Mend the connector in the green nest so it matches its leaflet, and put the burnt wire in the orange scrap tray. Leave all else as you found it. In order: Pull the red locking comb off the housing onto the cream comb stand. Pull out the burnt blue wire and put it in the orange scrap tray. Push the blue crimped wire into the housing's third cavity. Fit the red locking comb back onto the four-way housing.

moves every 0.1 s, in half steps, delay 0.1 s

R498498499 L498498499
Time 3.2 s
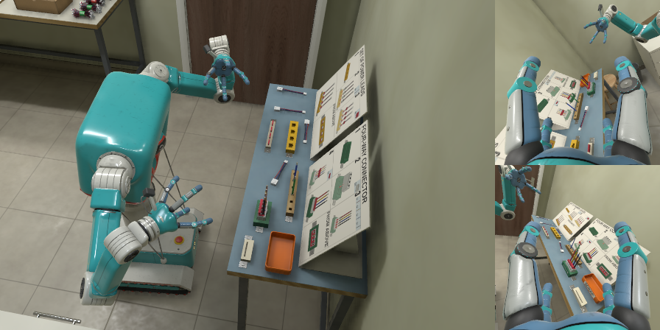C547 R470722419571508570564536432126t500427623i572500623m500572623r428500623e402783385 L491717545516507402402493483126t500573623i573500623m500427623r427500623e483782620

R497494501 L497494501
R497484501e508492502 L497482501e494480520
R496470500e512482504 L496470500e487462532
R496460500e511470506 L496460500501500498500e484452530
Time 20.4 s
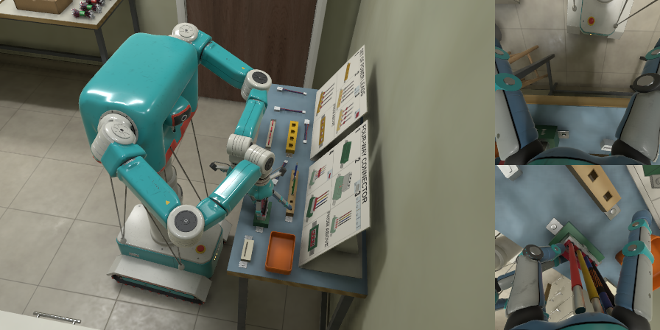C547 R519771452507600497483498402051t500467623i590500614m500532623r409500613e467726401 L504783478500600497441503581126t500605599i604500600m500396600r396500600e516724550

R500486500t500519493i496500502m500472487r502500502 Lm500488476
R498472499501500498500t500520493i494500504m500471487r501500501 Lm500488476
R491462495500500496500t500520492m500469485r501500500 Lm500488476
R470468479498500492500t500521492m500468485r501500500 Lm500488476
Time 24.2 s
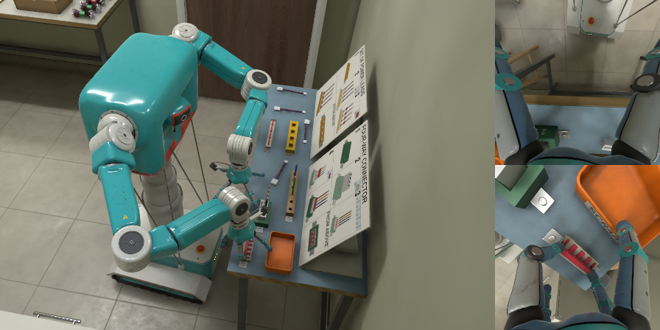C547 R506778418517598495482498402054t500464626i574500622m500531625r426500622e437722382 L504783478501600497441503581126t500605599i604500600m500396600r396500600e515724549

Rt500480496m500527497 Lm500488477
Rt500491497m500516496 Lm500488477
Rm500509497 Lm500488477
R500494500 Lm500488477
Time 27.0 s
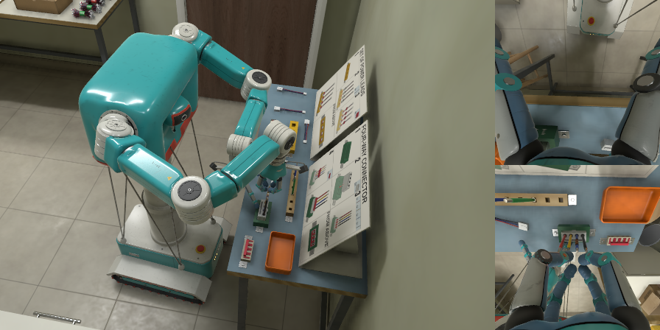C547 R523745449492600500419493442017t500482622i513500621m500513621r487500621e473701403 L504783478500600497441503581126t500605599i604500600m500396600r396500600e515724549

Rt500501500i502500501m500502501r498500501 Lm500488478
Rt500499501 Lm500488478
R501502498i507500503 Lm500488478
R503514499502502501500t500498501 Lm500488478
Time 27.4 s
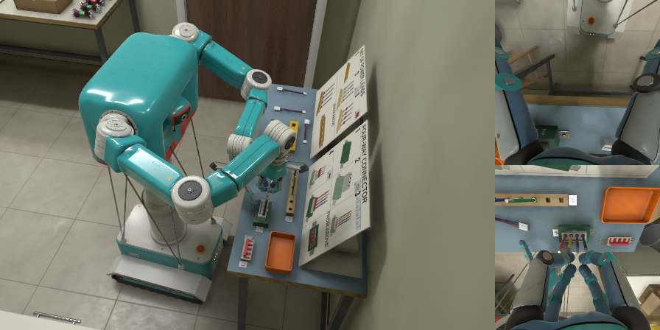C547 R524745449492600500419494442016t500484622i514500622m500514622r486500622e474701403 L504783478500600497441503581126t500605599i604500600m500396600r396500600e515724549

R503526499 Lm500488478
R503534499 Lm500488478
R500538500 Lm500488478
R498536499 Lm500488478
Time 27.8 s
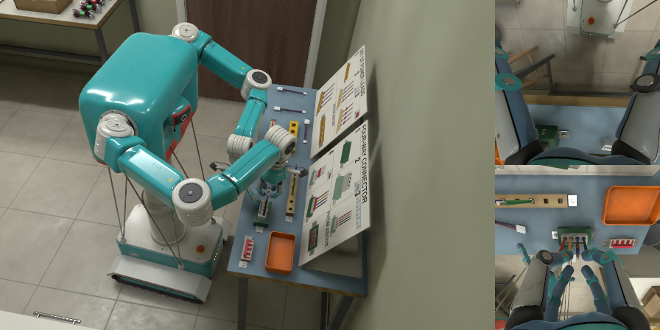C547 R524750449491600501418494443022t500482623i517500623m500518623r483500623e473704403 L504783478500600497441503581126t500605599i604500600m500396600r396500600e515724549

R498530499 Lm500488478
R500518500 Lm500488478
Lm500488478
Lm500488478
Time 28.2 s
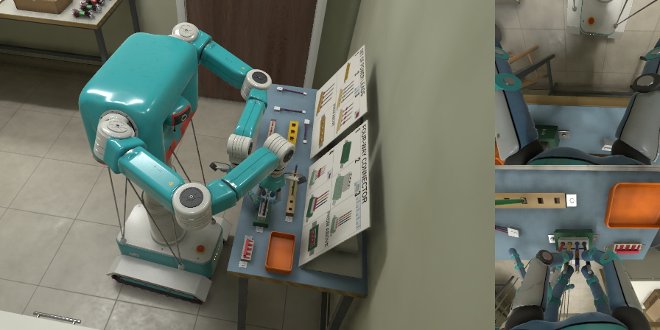C547 R523757449492600501418494443022t500482623i517500623m500518623r482500623e473707403 L504783478500600497441503581126t500605599i604500600m500396600r396500600e515724549

Rt500504500i496500500m500496500r504500500 Lm500488478
Rt500505500i495500500m500495500r505500500 Lm500489478
Rm500495500r505500500 Lm500489478
Rt500505500i495500500m500495500r505500500 Lm500489478
Rt500505500i495500500m500495500r505500500 Lm500489478
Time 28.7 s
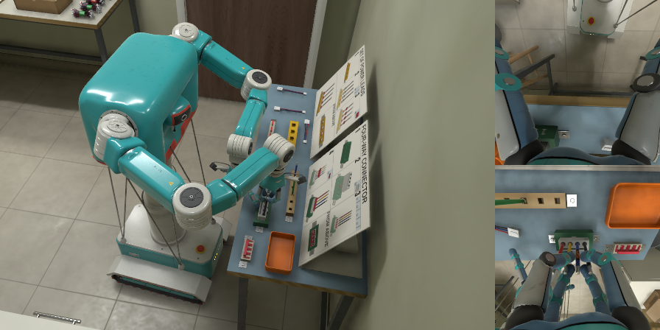C547 R524757449492600501418494443014t500486623i514500623m500514623r486500623e473707403 L504783478500600497441503581126t500605599i604500600m500396600r396500600e515724549

Rt500505500i495500500m500495500r505500500 Lm500489478
Rt500505500i495500500m500494500r506500500 Lm500489478
Rt500505500i494500500m500494500r506500500 Lm500489478
Rt500500499i498500500m500499500r506500500 Lm500489478
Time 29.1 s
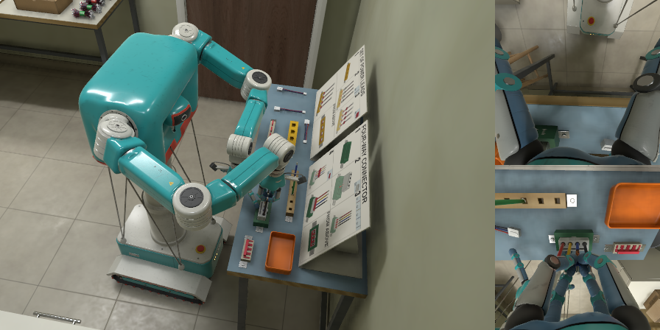C547 R524757449492600501418494443005t500491623i509500624m500509624r491500624e473707403 L504783478500600497441503581126t500605599i604500600m500396600r396500600e515724549

Rt500511493i483500489m500482489r517500489 Lm500489478
Rt500522483i469500473m500468473r531500473 Lm500489478
Rt500529475i461500458m500461458r538500457 Lm500489478
Rt500528476i462500460m500462460r537500459 Lm500489478
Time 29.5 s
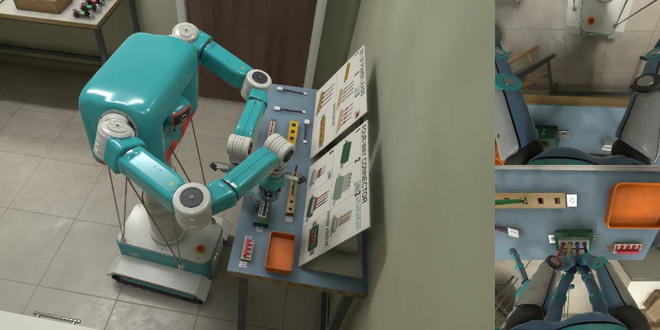C547 R523757449492600501418494443001t500493623i507500623m500507623r493500624e473707403 L504783478500600497441503581126t500605599i604500600m500396600r396500600e515724549

Rt500527477i463500462m500463462r537500461 Lm500489478
Lm500489478
Lm500489478
Lm500489478
Lm500489478
Lm500489478
R500496500 Lm500489478
R500494500 Lm500489478
Lm500489478
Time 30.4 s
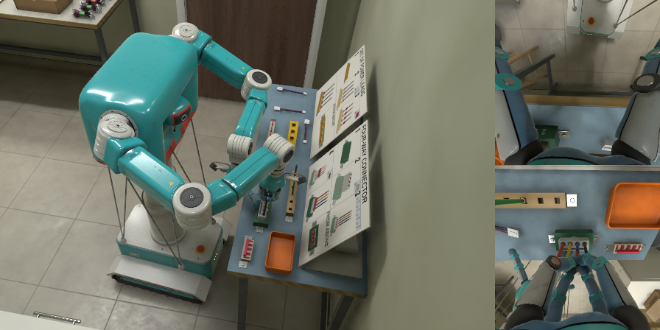C547 R523757449491600501418493443000t500494622i507500623m500507623r494500623e473707403 L504783478500600497441503581126t500605599i604500600m500396600r396500600e515724549

Lm500489478
Lm500489479
Lm500489479
R502488501 Lm500489479
R503478499 Lm500489479
R505462498 Lm500489479
R511448497 Lm500489479
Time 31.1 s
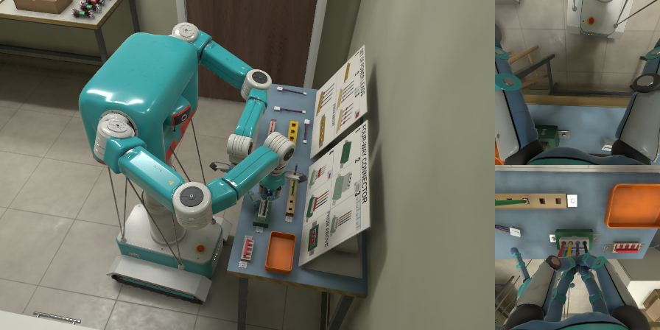C547 R524754450492600501418494443000t500494622i507500623m500507623r494500623e473706403 L504783478501600497441503581126t500605599i604500600m500396600r396500600e515724549

R526452482496500500500 Lm500489479
R541476458486500497500 Lm500489479
R541498433475500491500 L504492502500494500500m500489479
R526512418467498489500 L490484510m500489479e504504509
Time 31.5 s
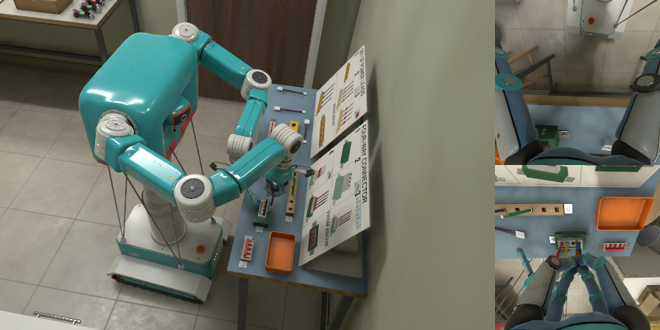C547 R529746445493600496418492443000t500494622i507500623m500507623r494500623e475701405 L504783478500600497441503581126t500605599i604500600m500396600r396500600e515724549

R512516411464498487500 L484470525m500489479
R506516412464498487500 L490456544497498501500m500493490
R505514419465498488500 L509446559494498499500m500498497
R506514430469500490500 L527442567494498499500m500499499
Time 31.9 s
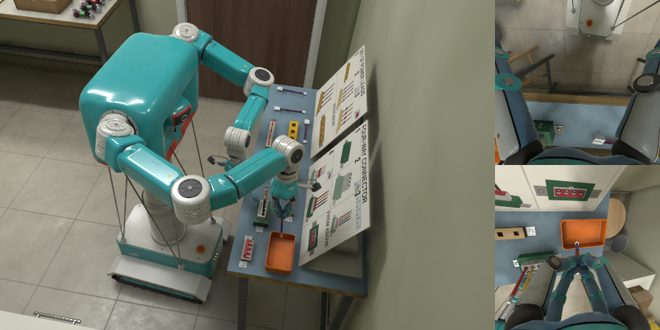C547 R533750426501596471418484445000t500494622i507500623m500507623r494500623e472699402 L502778483501600496440504580126t500605599i604500600m500395599r396500600e518723554

R504510446477500492500 L534440573495500497500m500499499
R501504464485500494500 L534438573495500497500
R499500481493498496500t500526478i463500461 L534438573494500499500
R498498495496498498500 L534440573496500500500e517478582
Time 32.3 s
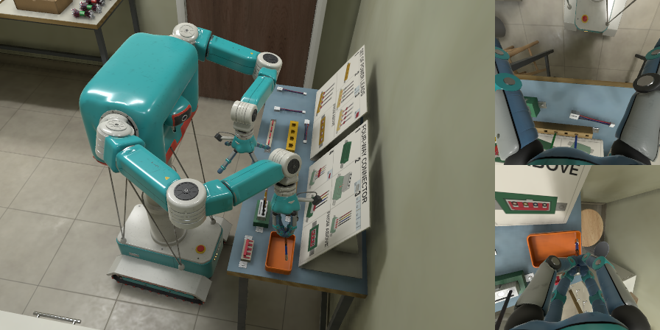C547 R535752413507589455417480448000t500494622i507500623m500507623r494500623e470699399 L509765498503600490439509579126t500605599i604500600m500396601r396500600e526717571

R498498499 L531446564496500498500
L524458549496500498500
L514472533
hold
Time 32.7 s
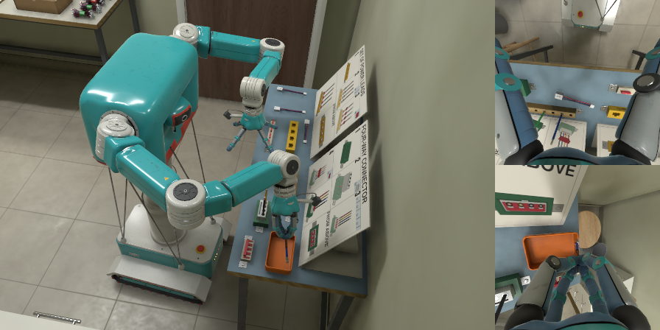C547 R535753412508588454418479447000t500494622i507500623m500507623r494500623e469699399 L515754511504599486439513578126t500605599i604500600m500396600r396500600e529712587

hold
L498498499
hold
hold
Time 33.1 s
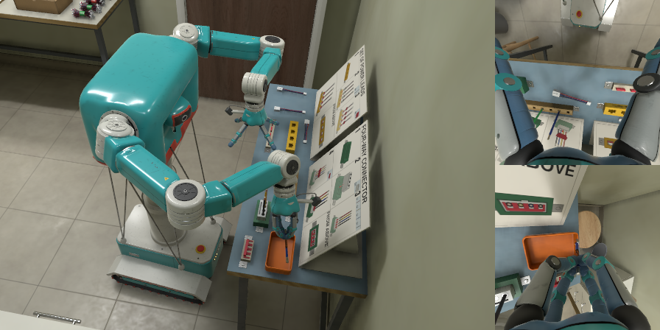C547 R535753412508588454418479447000t500494622i507500623m500507623r494500623e469699399 L516753513503599487439513578126t500605599i604500600m500396600r396500600e529711589

hold
R497498501
hold
R497496501
R497496501
hold
R497498501t500524482i465500465m501465466r535500465
R498512499t500518487i470499474m501471475r529499474
R497526496497502501500t500514491i475499481m501476482r524499481
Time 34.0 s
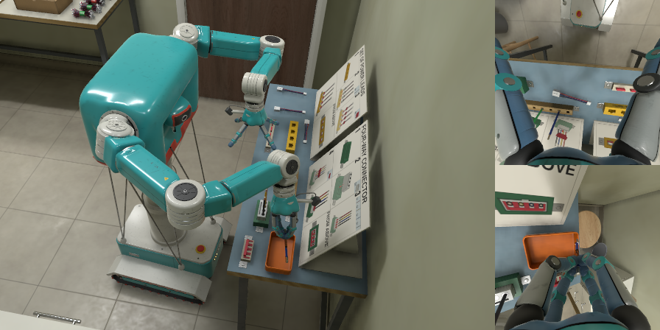C547 R534753412508588454418479447000t500494622i507500623m500507623r494500623e469699399 L516753513503599487439513578126t500605599i604500600m500396600r396500600e529711589

R497534496t500512493i479499485m501480486r521499485
R499536497t500510495i482499488m501482489r518499488
R498530499t500508495i484499489m501484490r516499489
R497522501t500508496i485499491m501486492r515499491
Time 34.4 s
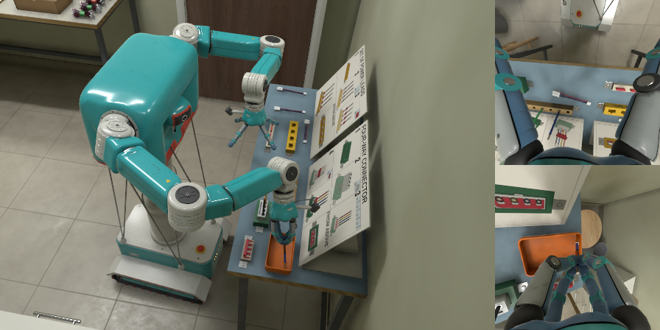C547 R534760411507588453417478448001t500493623i507500623m500507623r493500623e470703399 L516753513503599487439513578126t500605599i604500600m500396600r396500600e529711589

R496518512t500507496i486499491m501487492r514499491
R495514522502500501500t500506497i487499492m501488493r513499492
R494516528504500500500i488499493m502489493r512499493
R495524531506500501500i488499493m501489494r512499493
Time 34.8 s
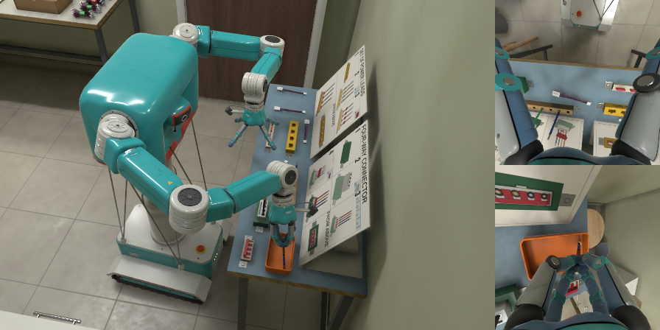C547 R534765414506588453417478448001t500493623i507500623m500507623r493500623e471705400 L516753513503599487439513578126t500605599i604500600m500396600r396500600e529711589

R495530531511500501500i489499494m501490494r512499493
R494534528514500503500i489499494m501490495r512499493
R495534522515500501500i490499494m501490494r513499492
R496530516515500501500t500505497i492499496m501493496r511499493
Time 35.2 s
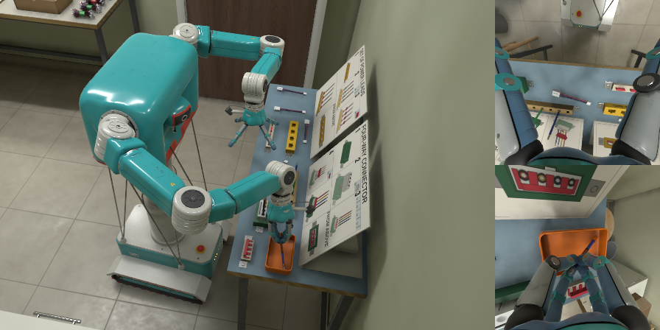C547 R533771420505591459417481447002t500492623i507500622m500507623r491500625e472709401 L516753513503599487439513578126t500605599i604500600m500396600r396500600e529711589

R496518507511500501500t500502499i498500499m500498499r506500497
Rt500499500i501500501m500502501r503500499
Rt500498500i503500501m500503501r502500498
Rt500497500i504500501m500504500r501500498
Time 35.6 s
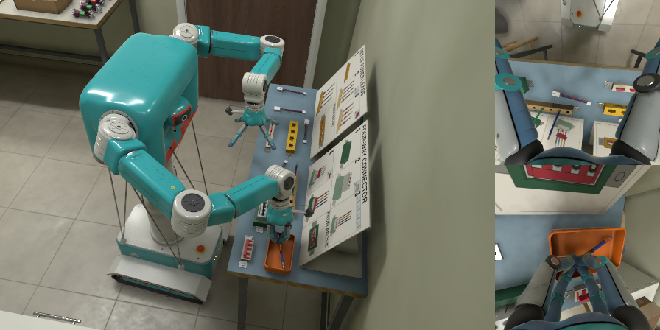C547 R533776423505594466418484445002t500491624i507500622m500507623r486500626e471712401 L516753513503599487439513578126t500605599i604500600m500396600r396500600e529711589

Rt500496500i505500500m500505500r499500498
Rt500492500i509500501m500508500r495500498
Rt500494499i510500500r495500497
Ri506500501r497500499
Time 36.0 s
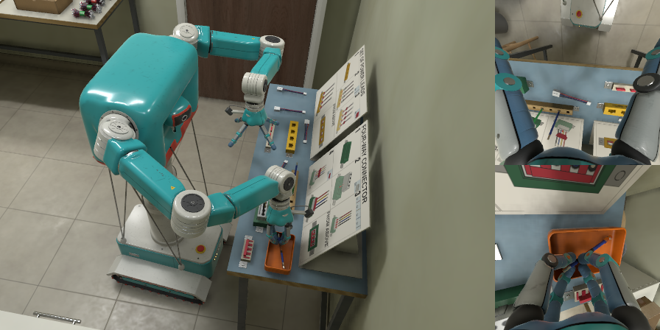C547 R533776422505594466418484446012t500486624i512500622m500512623r486500624e471712401 L516753513503599487439513578126t500605599i604500600m500396600r396500600e529711589

Ri502500500
Rt500501500
Ri499500500r501500500
hold
